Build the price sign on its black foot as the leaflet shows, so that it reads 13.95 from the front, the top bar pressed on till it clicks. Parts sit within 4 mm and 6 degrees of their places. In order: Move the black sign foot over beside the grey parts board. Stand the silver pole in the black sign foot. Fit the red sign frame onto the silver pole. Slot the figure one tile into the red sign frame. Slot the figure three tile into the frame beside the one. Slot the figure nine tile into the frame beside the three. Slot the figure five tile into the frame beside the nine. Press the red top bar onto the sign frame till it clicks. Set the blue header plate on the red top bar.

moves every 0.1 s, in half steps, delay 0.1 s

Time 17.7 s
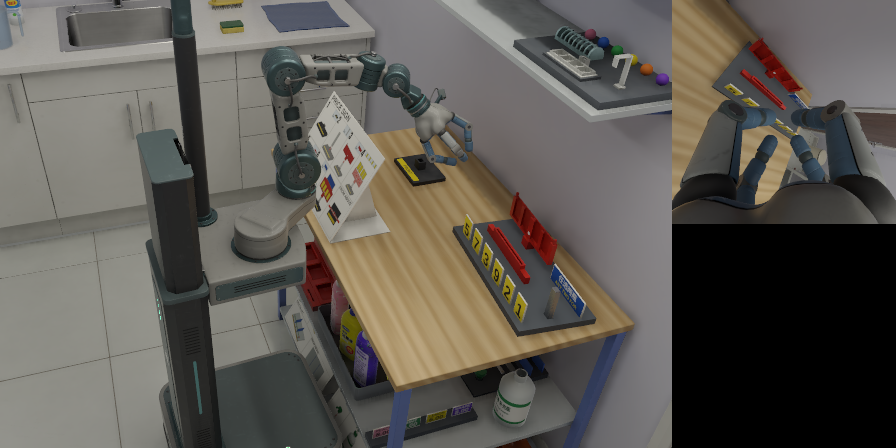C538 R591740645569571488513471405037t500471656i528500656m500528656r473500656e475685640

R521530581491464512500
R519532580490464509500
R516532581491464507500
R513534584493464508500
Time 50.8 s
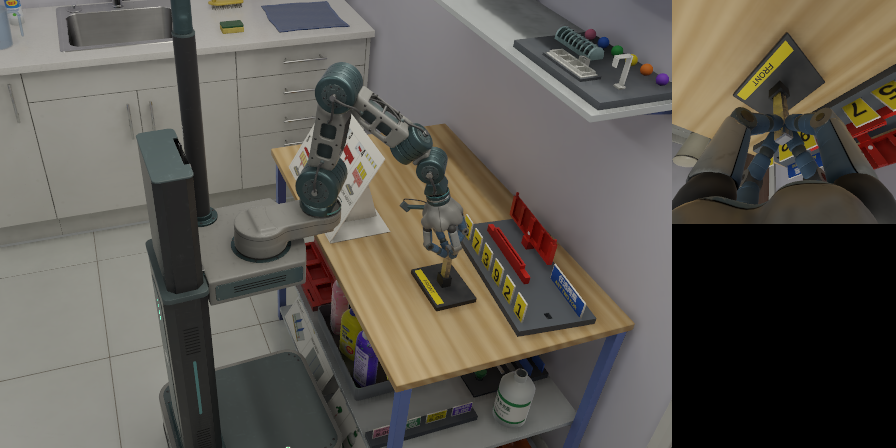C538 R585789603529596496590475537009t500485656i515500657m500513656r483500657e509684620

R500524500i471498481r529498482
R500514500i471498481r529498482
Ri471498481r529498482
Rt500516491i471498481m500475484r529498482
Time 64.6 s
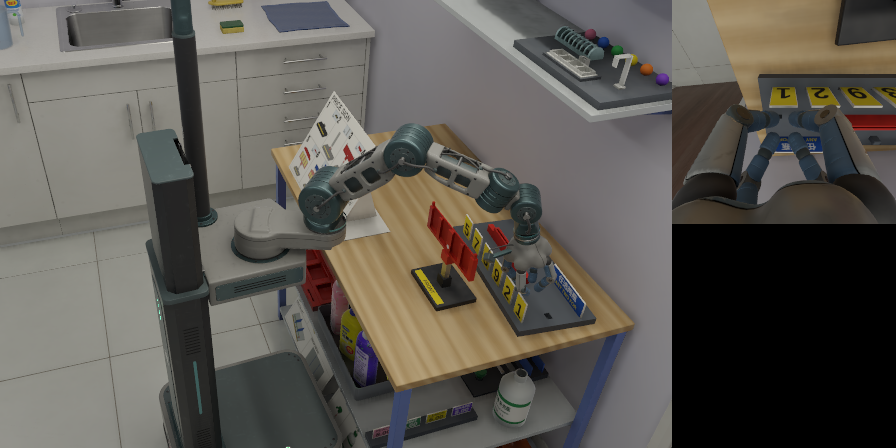C538 R632788573525597506548482586024t500478658i522500658m500522657r478500657e549705589

R500504500499500504500
R500508500496500509500
R500514500496500516500
R497518501494500521500
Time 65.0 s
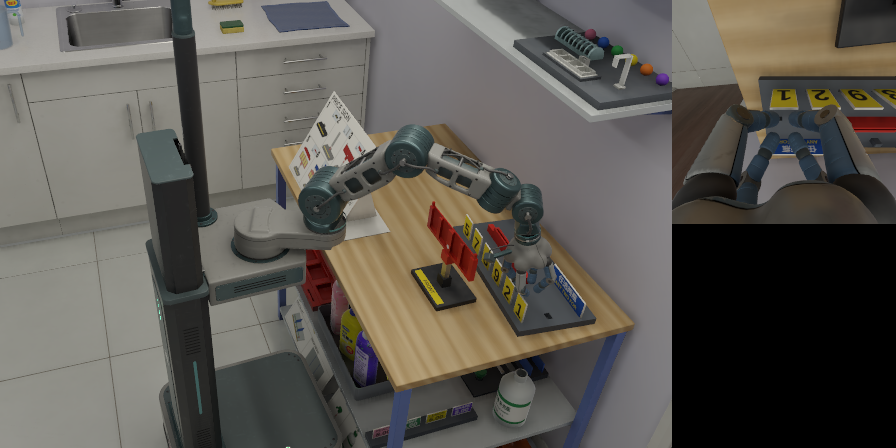C538 R631789573522597505549484586024t500478658i522500658m500522657r478500657e551706589

R498520499493500523500
R497520501493500523500
R498526499496500518500
R500532500498502512500
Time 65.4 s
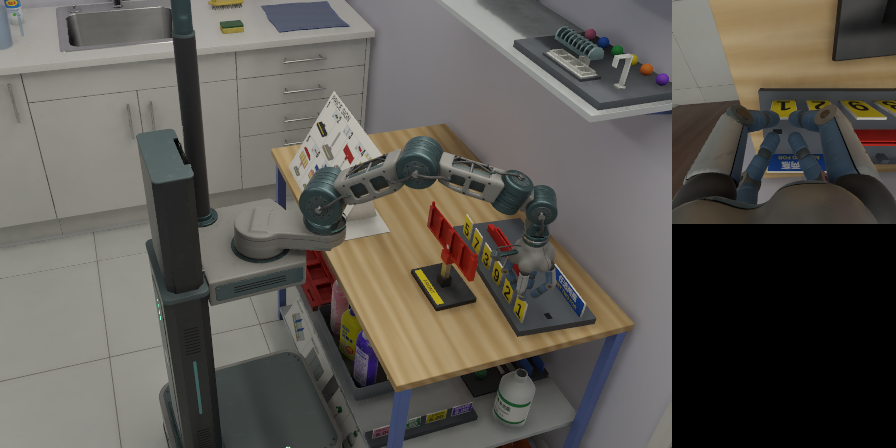C538 R630793572506600501550496586024t500478658i522500658m500522657r479500657e558715589

R500532500498500506500
R500530500
R499518502
R500506500
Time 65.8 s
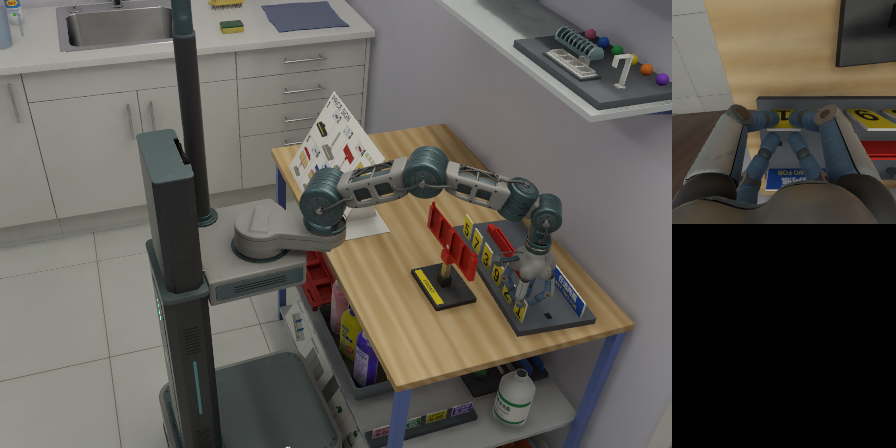C538 R630799572500600500550500586024t500478658i522500658m500522657r479500657e561720590

hold
Rt500506500i494500500m500495500r505500500
hold
Rt500506500i494500500m500495500r505500500
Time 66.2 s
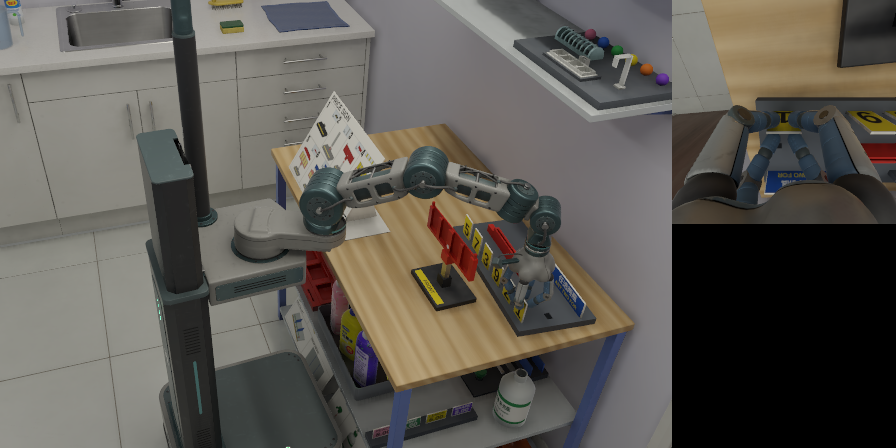C538 R630800572501600500550500586019t500481658i519500658m500519658r481500657e561720590

Rt500506500i494500500m500495500r505500500
Rt500506500i494500500m500495500r505500500
Rt500502499i493500499m500495500r501500500
Rt500504497i494500496m500494497r506500497
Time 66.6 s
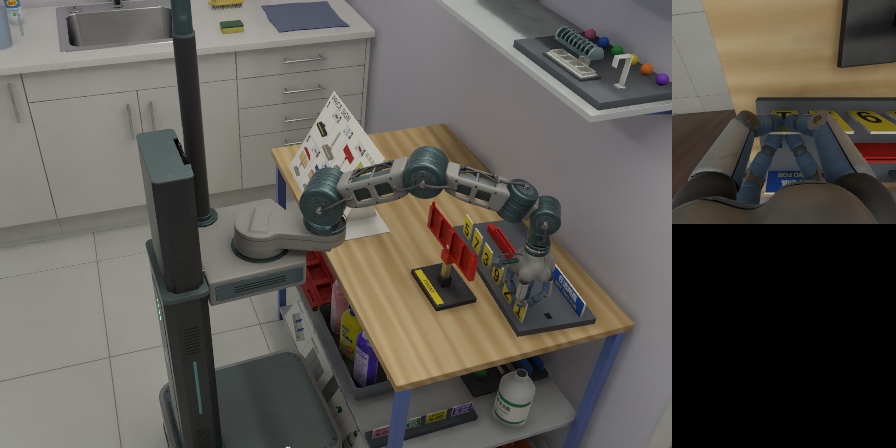C538 R630800572501600500550500586009t500487659i514500659m500515658r485500658e561720590

Rt500510494i486500491m500486491r515500491
Rt500515492i479500486m500479486r522500486
Rt500514492i478500486m500478486r522500487
R500498500m500479487
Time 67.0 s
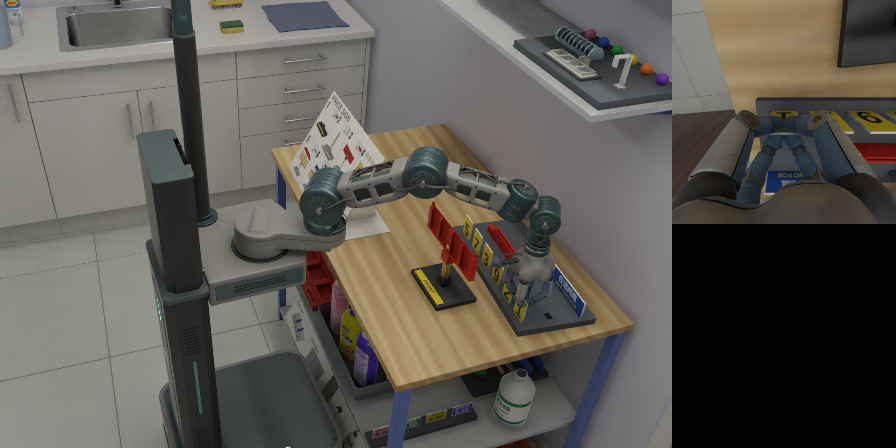C538 R630800572501600500550500586005t500489657i512500657m500513657r487500656e561720590

R500486500
R500474500
R500470500
R500472500
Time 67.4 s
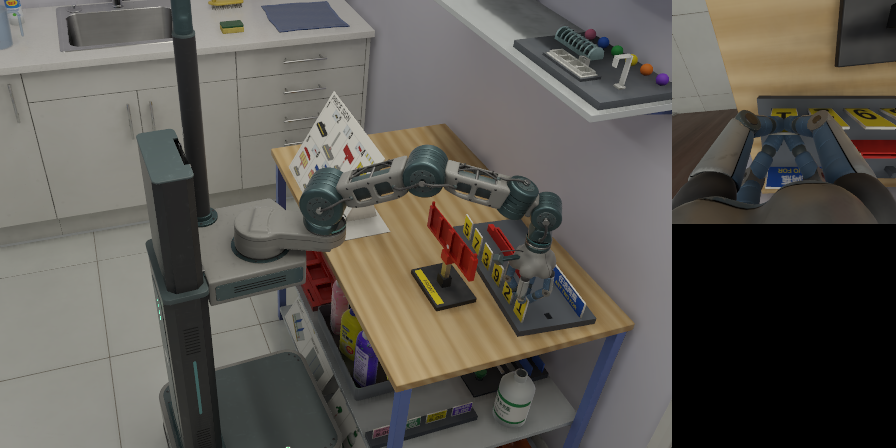C538 R630797572501600500550500586005t500489657i512500657m500513657r487500656e561719590

R500482500
hold
hold
hold
R501490503498500495500
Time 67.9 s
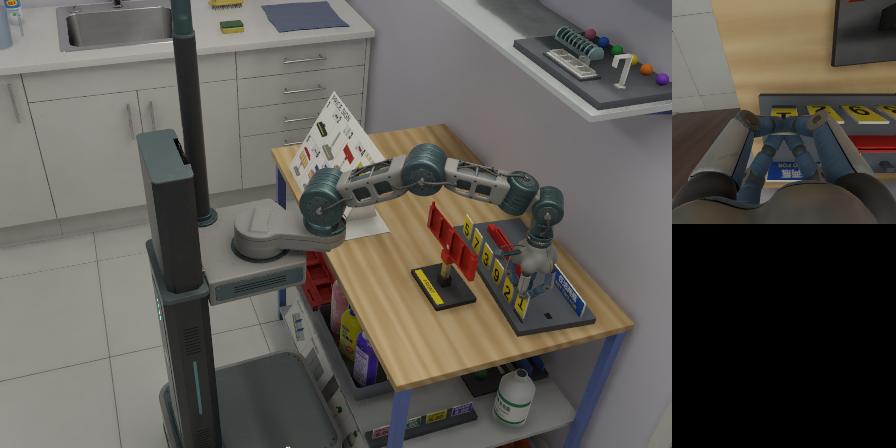C538 R630794572501600500550500586005t500489657i512500657m500513657r487500656e560719590

R502478505496500488500
R503464510493500480500
R506450513489500472500
R510428523489498468500
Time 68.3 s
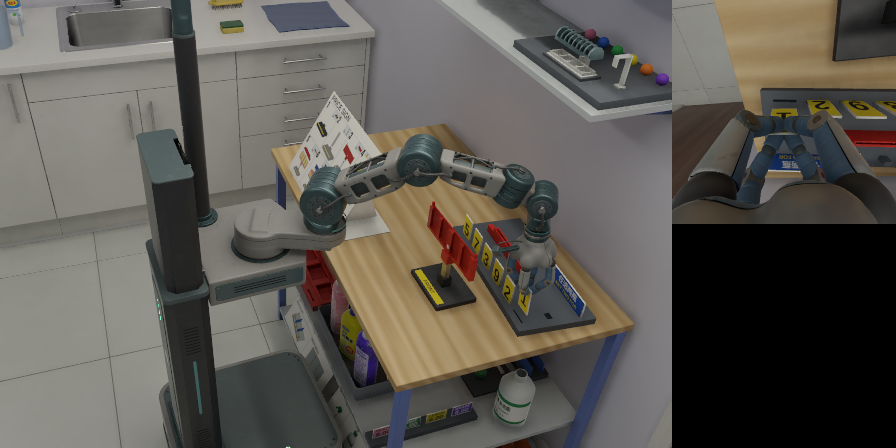C538 R631790573509600497550498586005t500489657i512500657m500513657r487500656e556712592

R510412531489496466500
R504404540490496469500
R495404547493496474500
R481410557497496480500e430454549
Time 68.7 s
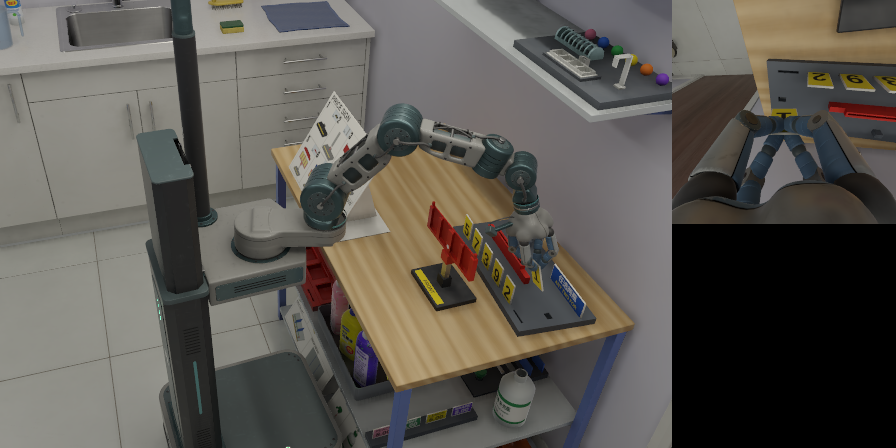C538 R634772579533594490547493588005t500489657i512500657m500513657r487500656e543698601

R467420560500496483500e425460546
R447432566502496490500
R435442565504496495500
R425454563504496501500
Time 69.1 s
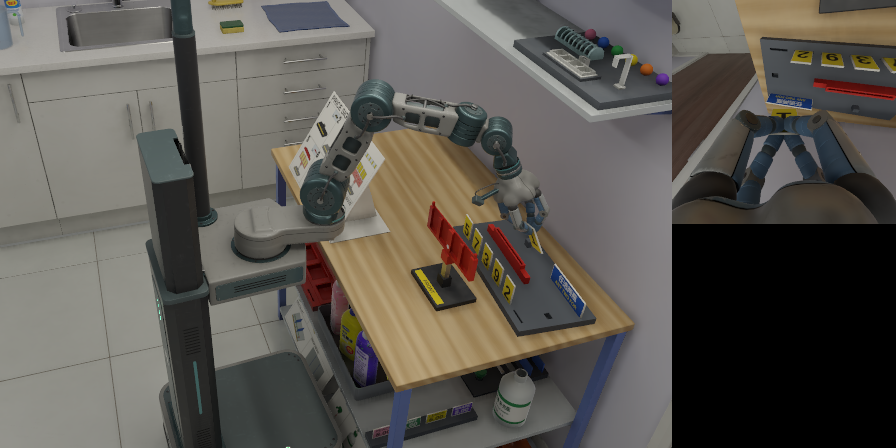C538 R627755592545589490543488589005t500489657i512500657m500513657r487500656e527689611

R417466561504496506500
R413476561507496511500
R410482558507496515500
R407488555507498522500
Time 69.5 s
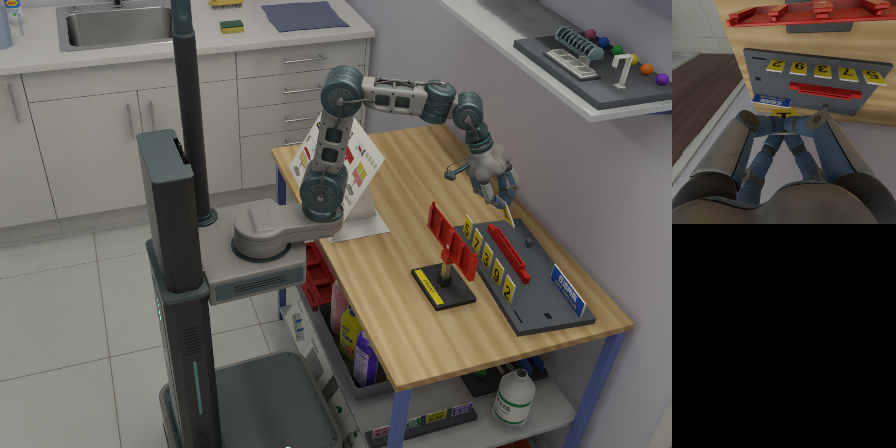C538 R610747605544590495541485590005t500489657i512500657m500513657r487500656e510684617

R407492553507498526500
R413498548505498532500
R424502542503498537500
R440504533502498539500
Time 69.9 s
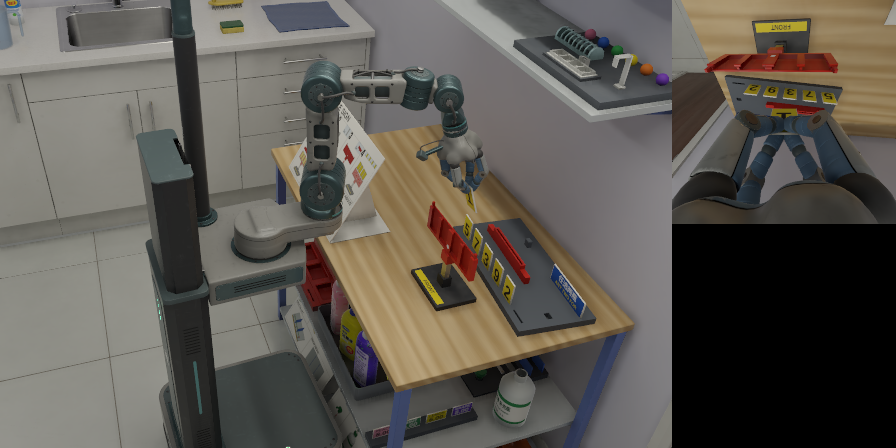C538 R590745616529596499542488590005t500489657i512500657m500513657r487500656e499684620

R457508522500498539500
R474510514499498530500
R486508508500500522500
R495504502
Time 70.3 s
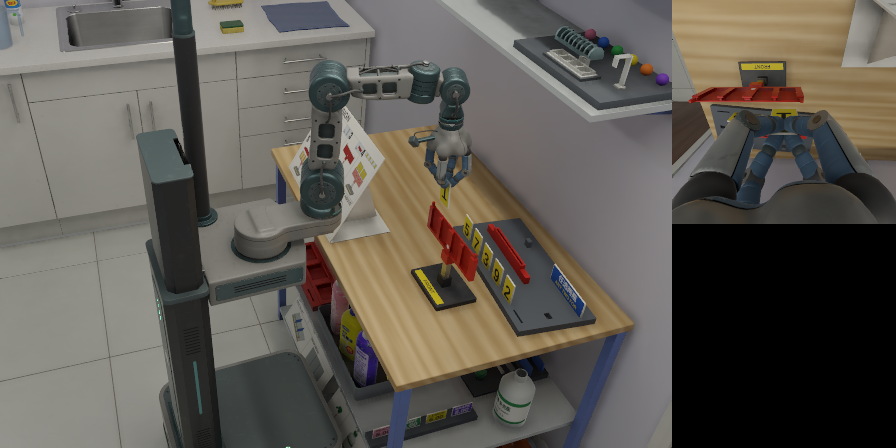C538 R580746622505600500542498591005t500489657i512500657m500513657r487500656e504684621

R498502499500500504500
hold
hold
R499512497500498500500
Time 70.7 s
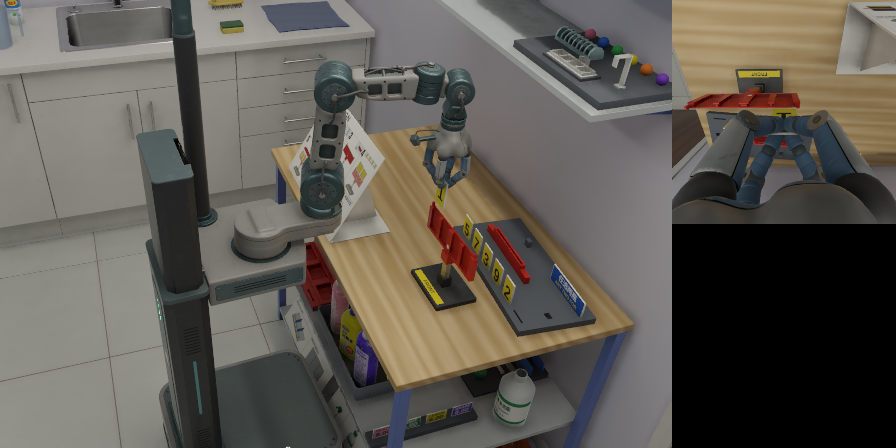C538 R579747622500600500543500591005t500489657i512500657m500513657r487500656e507684621

R495524496
R495524496500498500500
R499520497
R501518498
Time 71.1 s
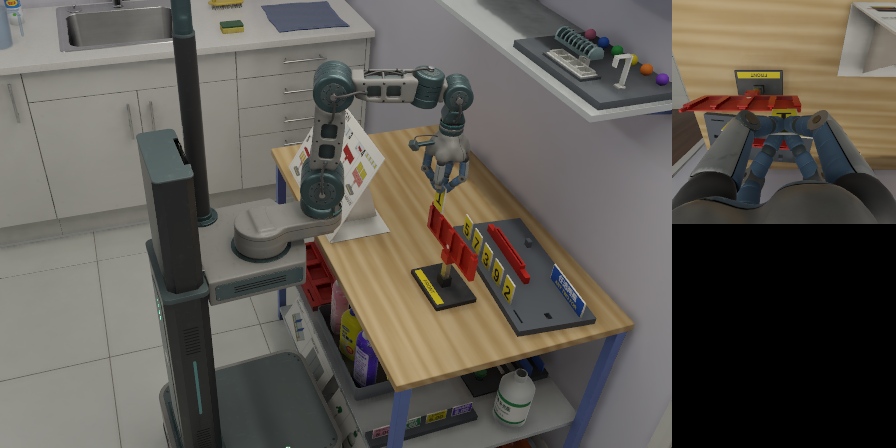C538 R578751622500600500541500591005t500489657i512500657m500513657r487500656e506684621

R500520500
R500528500
R500538500
R500544500
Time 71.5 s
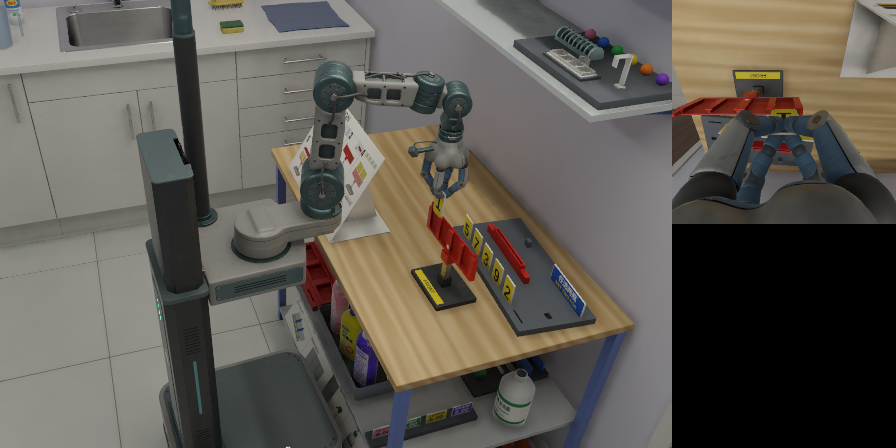C538 R578756622500600500541500591005t500489657i512500657m500513657r487500656e506684621

R499546502
R499542502t500512493m499479487
R500536500m499479487
R501520498m499479487
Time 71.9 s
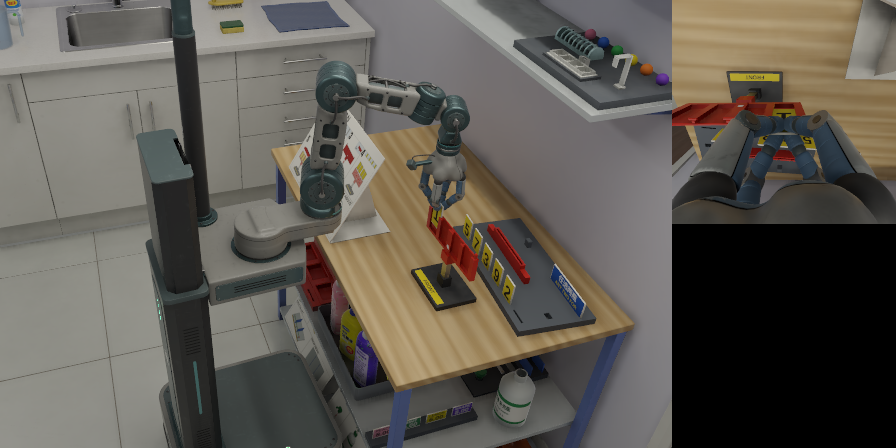C538 R578765622500600500541500591005t500489657i512500657m500513657r487500656e508684621

R500506500m499479487
Rm499479487
Rm499479487
Rt500509495i484500491m499484491r516500491
Rt500503498i494500497m500494497r506500497
Rt500499500i501500500m500501500r499500500
Rt500497500i503500500m500503500r497500500
